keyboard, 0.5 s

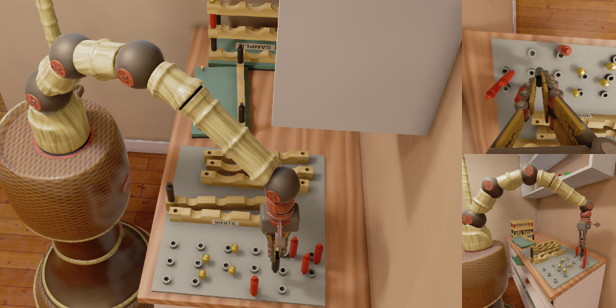R 111 1332 820, 1 100 0, -100 1 -1, 9. Base. Camera 1484, 0 76 65, 100 1 0

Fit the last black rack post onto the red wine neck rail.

> a1 r20 w102 x9
